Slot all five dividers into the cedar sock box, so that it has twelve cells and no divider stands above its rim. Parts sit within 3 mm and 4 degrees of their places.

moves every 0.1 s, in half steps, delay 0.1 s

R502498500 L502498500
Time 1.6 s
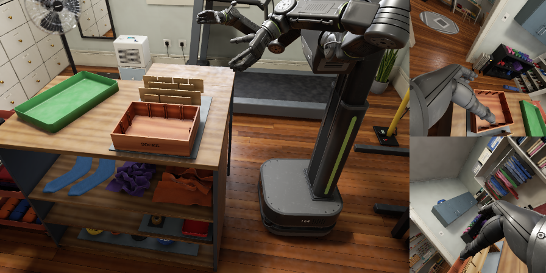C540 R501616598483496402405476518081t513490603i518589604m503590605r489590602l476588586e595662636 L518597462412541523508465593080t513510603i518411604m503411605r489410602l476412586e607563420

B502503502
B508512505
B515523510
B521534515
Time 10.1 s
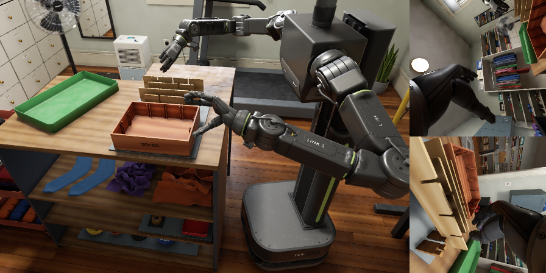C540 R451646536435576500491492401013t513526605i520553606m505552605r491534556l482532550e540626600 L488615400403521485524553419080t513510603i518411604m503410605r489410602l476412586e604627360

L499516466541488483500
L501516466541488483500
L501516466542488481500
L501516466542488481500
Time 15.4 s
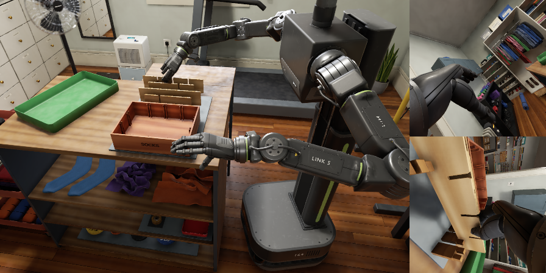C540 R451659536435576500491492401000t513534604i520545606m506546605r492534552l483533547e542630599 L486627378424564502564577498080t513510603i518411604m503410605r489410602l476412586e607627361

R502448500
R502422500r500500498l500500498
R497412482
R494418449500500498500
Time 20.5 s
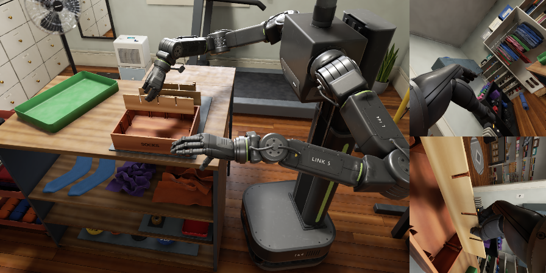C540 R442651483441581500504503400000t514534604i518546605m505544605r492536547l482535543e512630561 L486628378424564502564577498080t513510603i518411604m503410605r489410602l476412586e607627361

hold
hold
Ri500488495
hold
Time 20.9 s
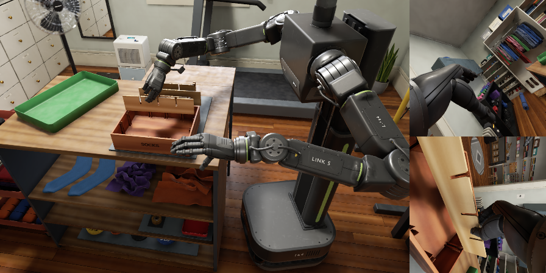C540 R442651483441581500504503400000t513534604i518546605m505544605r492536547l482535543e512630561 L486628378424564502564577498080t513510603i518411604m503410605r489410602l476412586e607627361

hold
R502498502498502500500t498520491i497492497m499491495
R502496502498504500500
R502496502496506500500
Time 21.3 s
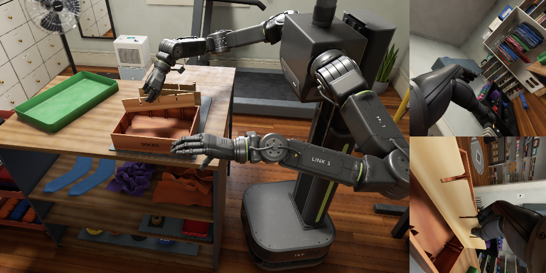C540 R442651483441581500503502400000t512534604i520545605m505546606r492536547l482535543e512631561 L486628378424564502564577498080t513510603i518411604m503410605r489410602l476412586e607627361

R502496502496506500500
R502498502496504500500t501519492i498490496m499490495
R502502502496502500500
hold
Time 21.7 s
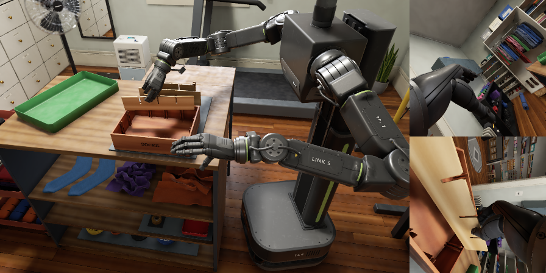C540 R441651483441581500500500400000t511534604i520545605m505546606r492536547l482535543e512631561 L486628378424564502564577498080t513510603i518411604m503410605r489410602l476412586e607627361

hold
hold
R504496502496504502500
R504496504492508501500
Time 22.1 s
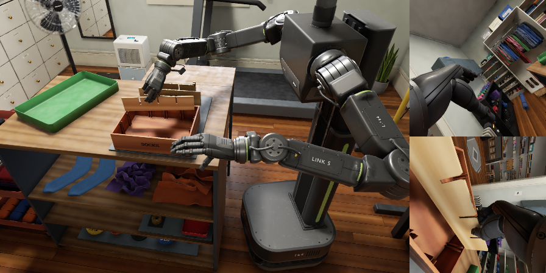C540 R441652483441581499500499400000t511534604i520545605m504546606r492536547l482535543e512631561 L486628378424564502564577498080t513510603i518411604m503410605r489410602l476412586e607627361

R504494504488512501500
R504494504486512501500
R504494502486514501500
R504494502484514501500
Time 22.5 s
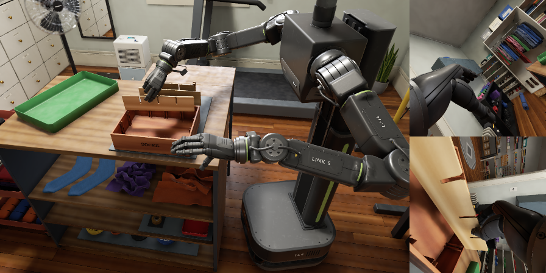C540 R442651483441580497493491401000t511534604i520544605m504546606r492536547l482535543e514634563 L486628378424564502564577498080t513510603i518411604m503410605r489410602l476412586e607627361

R504494502486514503500e507510511
R504496502486514503500t502520491i498491496m500489494
R504502502
R504508502
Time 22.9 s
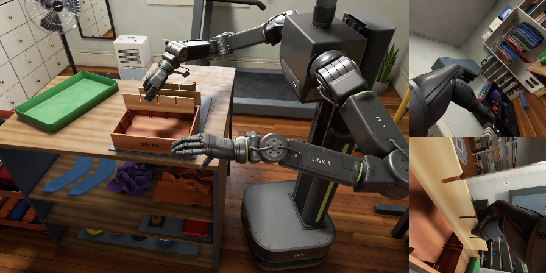C540 R442650483439580496485483403000t512534604i520544605m505546606r492536547l482535543e515636565 L486628378424564502564577498080t513510603i518411604m503410605r489410602l476412586e607627361

R502508502498502500500
hold
hold
hold
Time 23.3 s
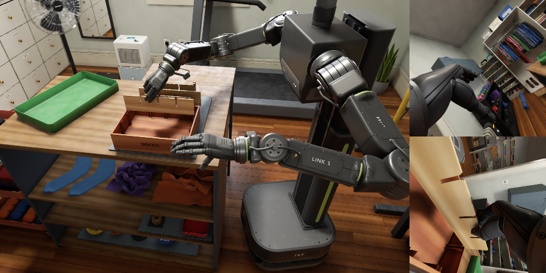C540 R442652483440580496484483403000t512534604i520544605m505546606r492536547l482535543e515636565 L486628378424564502564577498080t513510603i518411604m503410605r489410602l476412586e607627361

R502504502
R502510502498502500500
R502514502
R502518502t503520491
R502526502
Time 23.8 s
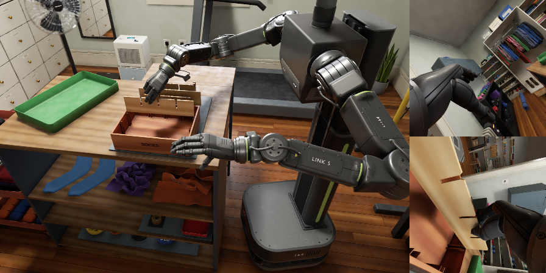C540 R442654483440580496483482403000t512534604i520544605m505546606r492536547l482535543e516638565 L486628378424564502564577498080t513510603i518411604m503410605r489410602l476412586e607627361

R502536502
R502544502
R502548502
R502548502
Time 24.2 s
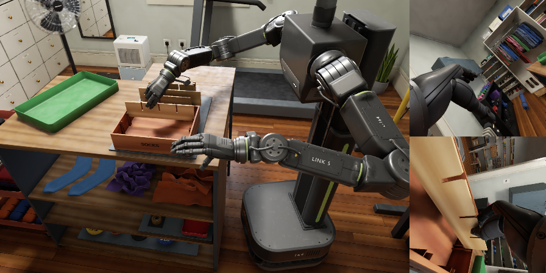C540 R442661483440580496483482403000t512534604i520544605m505546606r492536547l482535543e518641564 L486628378424564502564577498080t513510603i518411604m503410605r489410602l476412586e607627361

R504548502
R504542502
R504536502
R502528502
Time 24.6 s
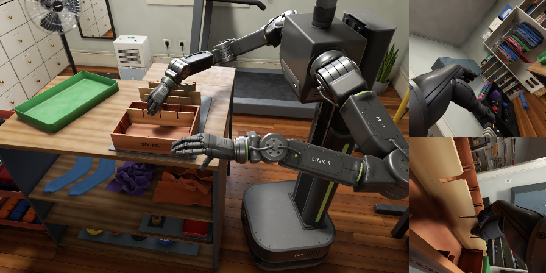C540 R442669483440580496483482403000t512534604i520544605m505546606r492536547l482535543e519644564 L486628378424564502564577498080t513510603i518411604m503410605r489410602l476412586e607627361

R502518502
R502510502
hold
hold
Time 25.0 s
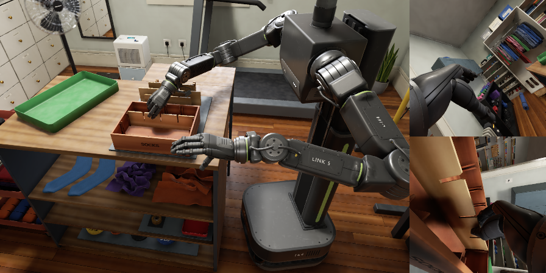C540 R442671483439579496483482403000t512534604i520544605m505546605r492536547l482535543e520645564 L486627378423564502564577498080t513510603i518411604m503410605r489410602l476412586e607627361

hold
Rt502510496i499495498m500494497
Rt501500500i500500501m500499500
Rt500499500i500501500m500501500
Rt500499500i500502500m500502500
Rt500498499i500503499m500502499
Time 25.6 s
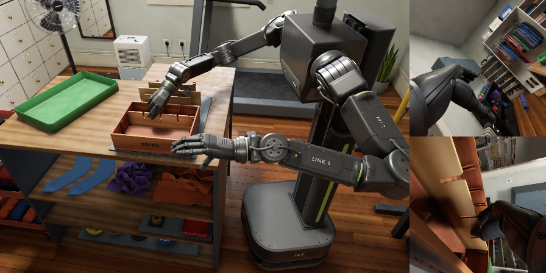C540 R442671483440580496483482403003t512532605i521546606m505547606r492536547l482535543e520645564 L486628378424564502564577498080t513510603i518411604m503410605r489410602l476412586e607627361

Rt500498500m500503500
Rt500495500i500506500m500505500r500499503l500498502
Rm500504500l500499502
Rt501497500i499503500m500502500r500498506l501498504
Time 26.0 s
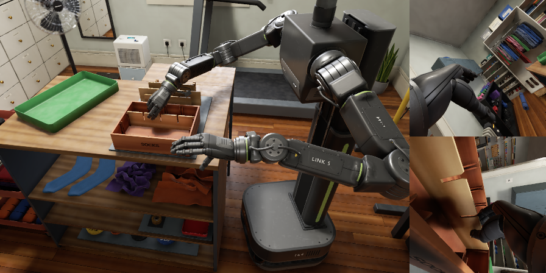C540 R442671483440580496483482403009t512529604i521550605m505551606r492536548l481534544e520645564 L486628378424564502564577498080t513510603i518411604m503410605r489410602l476412586e607627361

Rr500500504
Rl500500501
Rr500500502l500500501
R502492502l500500501
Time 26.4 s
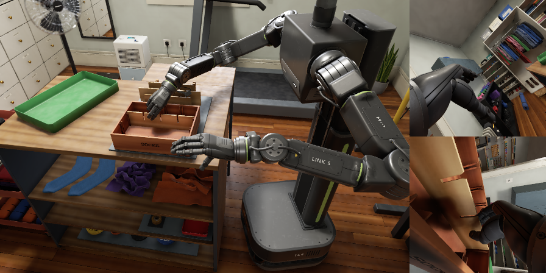C540 R442671483440580496483482403013t513527604i520552605m505552606r492535553l482534547e520645564 L486628378424564502564577498080t513510603i518411604m503410605r489410602l476412586e607627361

R502476502
R504456506r500500501l500500501
R505436514500498496500l500500501
R510434533499498486500r500500501l500500501
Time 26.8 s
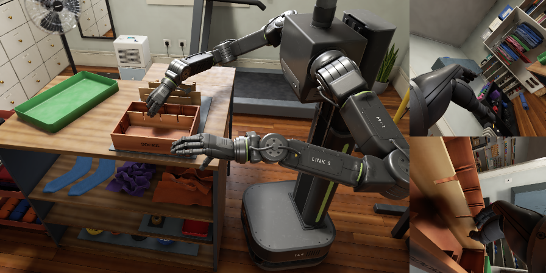C540 R442665484440580496483482403013t513527604i520552605m505552606r492535554l482533548e519642565 L486628378424564502564577498080t513510603i518411604m503410605r489410602l476412586e607627361

R517448561498496472500r500499501l500500501
R524466584497494462500l500500501
R529476596497494456500
R531480599497494454500
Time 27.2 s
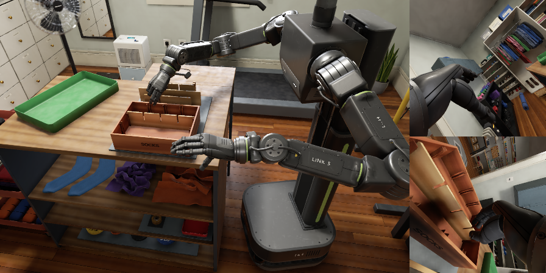C540 R446659495456590493483484403013t513527604i520552605m505552606r492534555l482533549e519636573 L486628378423564502564577498080t513510603i518411604m503410605r489410602l476412586e607627361

R531482599497494454500
R529484598495492454500
R529484598495492454500e508470531
R529484594495492456500e506460531
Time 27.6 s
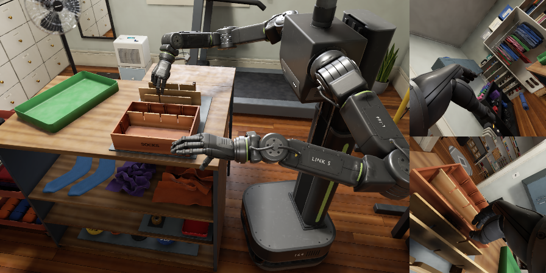C540 R452656512481598490483487402013t513527604i520552605m505552606r492534555l482533549e521631580 L486628378424564502564577498080t513510603i518411604m503410605r489410602l476412586e607627361

R528486586497494458500e502452528
R523488574499496466500e498454522
R516492555498498474500e499466514
R511494535499498484500e496478506
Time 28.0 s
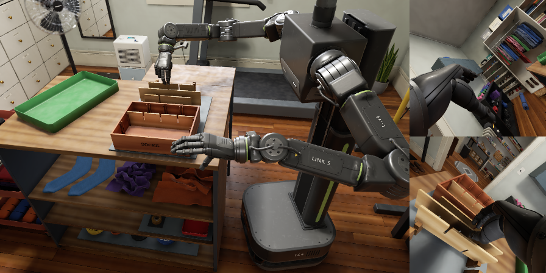C540 R456655523501599489483489402013t513527604i520552605m505552606r492534555l482533549e522625584 L486627378424564502564577498080t513510603i518411604m503410605r489410602l476412586e607627361

R507498519
R503498508500498496500
hold
hold
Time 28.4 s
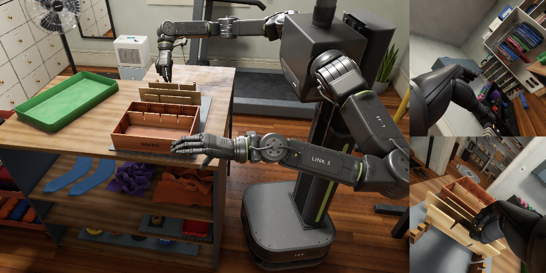C540 R457654527507599488484489402013t513527604i520552605m505552606r492534555l482533549e522623585 L486627378424564502564577498080t513510603i518411604m503410605r489410602l476412586e607627361

hold
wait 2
R504508500500502500500
R506518498e504500504
R506530498e504500504
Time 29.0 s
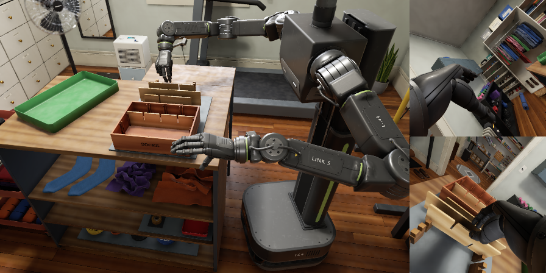C540 R457655527507599488483490402013t513527604i520552605m505552606r492534555l482533549e522623585 L486628378424564502564577498080t513510603i518411604m503410605r489410602l476412586e607627361

R506536500e502502502
R504534502e502506500
R502528502
R502518502
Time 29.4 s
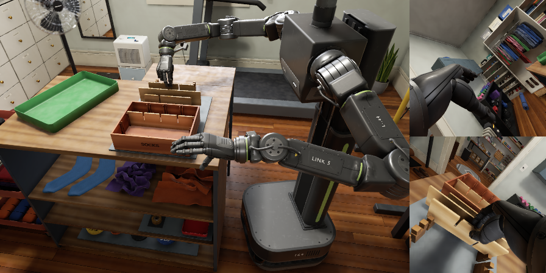C540 R457661526507599488483490402013t513527604i520552605m505552606r492534555l482533549e523624585 L486627378424564502564577498080t513510603i518411604m503410605r489410602l476412586e607627361

hold
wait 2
Rt500502500i500497500m500497500
Rt500504500i500495500m500494500
Rt500504500i500495500
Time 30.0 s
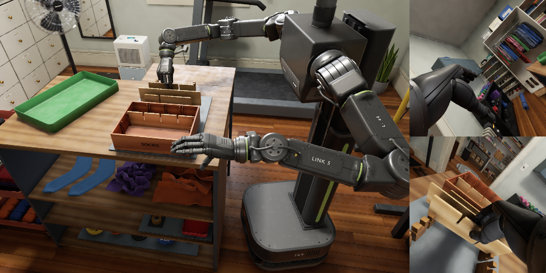C540 R457662527507599488483490402011t513528604i520551605m505551606r492534555l482533549e523624585 L486627378424564502564577498080t513510603i518411604m503410605r489410602l476412586e607627361

Rt500504500i500494500m500494500
Rt500504500i500494500m500494500
Rt500504500
Rt500506498i499497498m499497498
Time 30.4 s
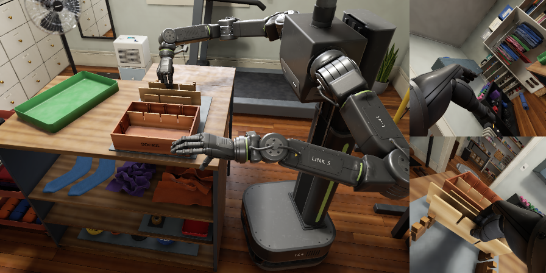C540 R457662527507599488483490402002t513531605i520545606m506545606r492534555l482533549e523624585 L486627378424564502564577498080t513510603i518411604m503410605r489410602l476412586e607627361

Rt502519491i498492495m499492494r500500498l501500499
Rt504529484i496487493m498487491l501500498
Rt504530483i496486493m499486491r500500497
Rt504528484i497485492m498485491l500500498
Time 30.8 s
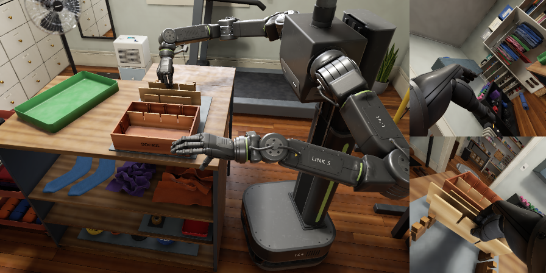C540 R457662527507599488483490402000t513534604i517544605m506544605r492534554l482533548e523624585 L486627378424564502564577498080t513510603i518411604m503410605r489410602l476412586e607627361

Rt504528485i499484492r500500498l500500498
Ri495486493r500500498
Rr500500498l500500498
hold
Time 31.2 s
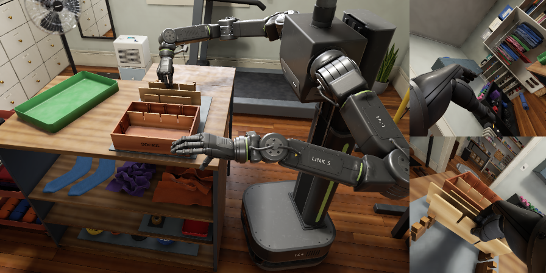C540 R457662527507599488483490402000t513533604i521544605m505544605r492533551l482533545e523624585 L486627378424564502564577498080t513510603i518411604m503410605r489410602l476412586e607627361

Rr500500498l500501498
R502496500
R502484500
R502464500r499501498l500501499
R502438500e492464503
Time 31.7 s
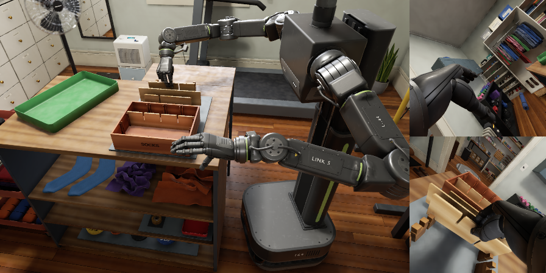C540 R457660526507599488483490402000t513533604i521544605m505544605r492534549l482534544e523623585 L486627378424564502564577498080t513510603i518411604m503410605r489410602l476412586e607627361

R502418498500502500500e492452505
R495412490500512500500
R490422475500524500500
R483448463500534500500i495485493r500501499
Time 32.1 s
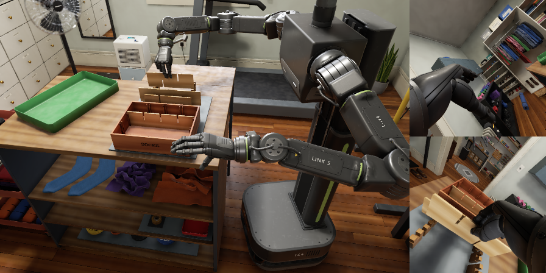C540 R456647525506599488477490403000t513533604i521544605m505544605r491534548l482535543e522616586 L486627378424564502564577498080t513510603i518411604m503410605r489410602l476412586e607627361

R479474454498542500500
R478492450498546502500
R476496448498546502500
R478498448498548502500
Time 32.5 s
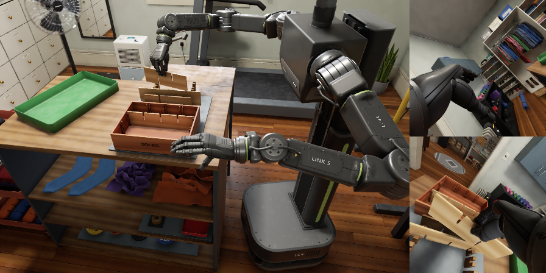C540 R452644516503599487453490412000t513534604i519544605m505544605r491535547l482535543e520614585 L486627378424564502564577498080t513510603i518411604m503410605r489410602l476412586e607627361

R478498448498548502500
R478498448498548504500
R476498448498548504500e478486472
R476498448500548504500e476482468
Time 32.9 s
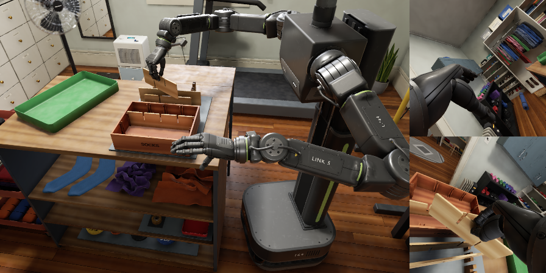C540 R447643507498599486431489429000t513534604i519544605m505544605r491535547l482535543e518613581 L486627378424564502564577498080t513510603i518411604m503410605r489410602l476412586e607627361

R476498446500546502500
R478500448500546502500
R478500450500546502500
R478502450498546502500
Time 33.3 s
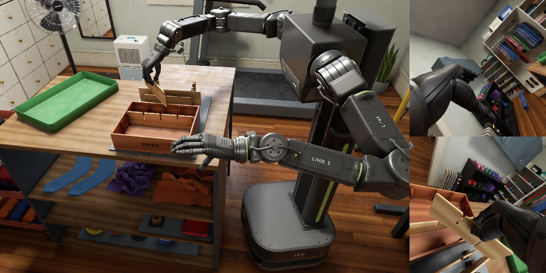C540 R443644498494599487414489450000t513534604i519544605m505544605r491535547l482535543e513611574 L486628378424564502564576498080t513510603i518411604m503410605r489410602l476412586e607627361

R478504452498546504500
R477508454500544504500t502528485i497484492r500501500
R479510456500542504500
R479512456500542502500
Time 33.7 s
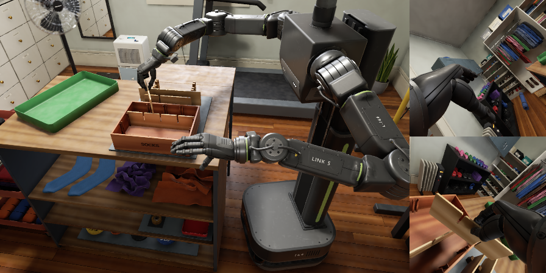C540 R439645490490599488404487474000t513534604i519544605m505544605r492536547l482535543e508611564 L486628378424564502564576498080t513510603i518411604m503410605r489410602l476412586e607627361

R481512456500540502500
R481514456500540502500
R481514458500540502500
R483514461500538502500
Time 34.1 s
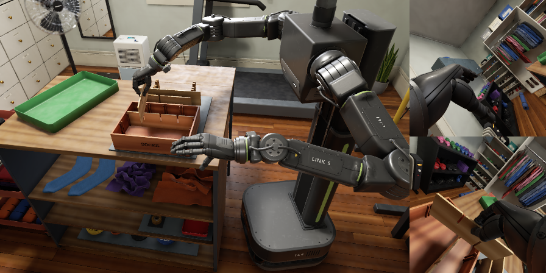C540 R435647482487599491401487497000t513534604i518544605m505544605r492536547l482535543e505612552 L486628378424564502564576498080t513510603i518411604m503410605r489410602l476412586e607627361

R485514463500536502500e490500421
R488512471500530502500e493494433
R492506479500522502500e496488450
R497502490
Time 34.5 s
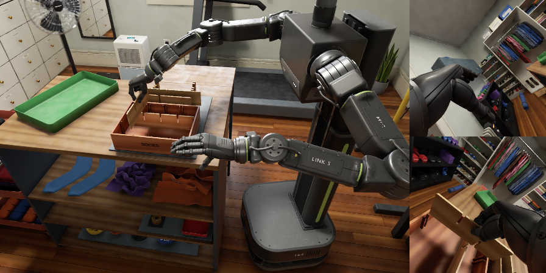C540 R432649477485599493402486515000t513534604i518544605m505544605r492536547l482535543e504611541 L486628378424564502564576498080t513510603i518411604m503410605r489410602l476412586e607627361

hold
hold
hold
R502500502500498502500
R502502502500494502500
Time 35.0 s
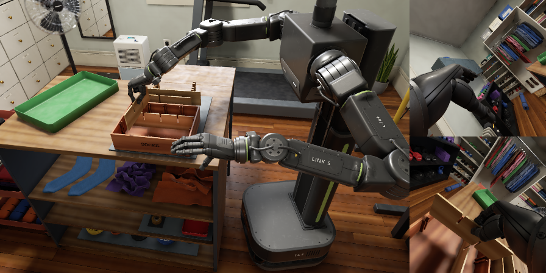C540 R432650476484599493403486517000t513534604i518544605m505544605r492536547l482535543e504611540 L486628378424564502564577498080t513510603i518411604m503410605r489410602l476412586e607627361

R502504502500492502500
R504506504500492502500
R504506504500492502500
R504508502
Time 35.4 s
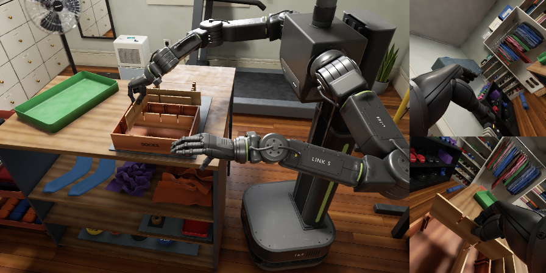C540 R432651476484598493402485513000t513534604i518544605m505544605r492536547l482535543e504612541 L486628378424564502564577498080t513510603i518411604m503410605r489410602l476412586e607627361

Rt502527485
R502502502
hold
hold
